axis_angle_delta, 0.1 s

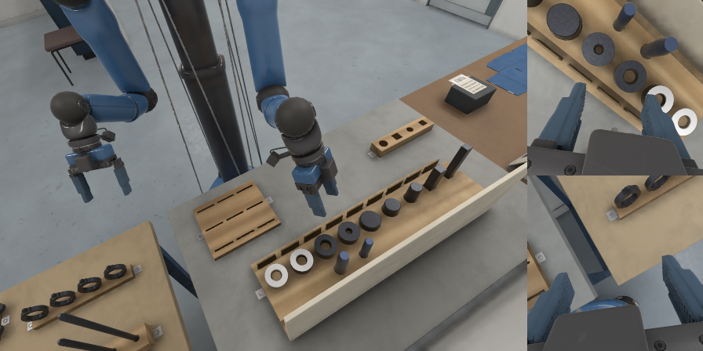R 415 -261 205, 50 0 -87, 0 -100 0, 94. L 557 282 202, 32 24 -92, 75 -65 10, 60. Base. Camera 886 148 760, -62 0 -79, 15 98 -11

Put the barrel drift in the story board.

right position: 0.1 0.0 0.0
left position: -0.4 0.0 -0.3; rotation: -0.11 0.97 0.22 0.2
base: 0.0 0.0 0.0
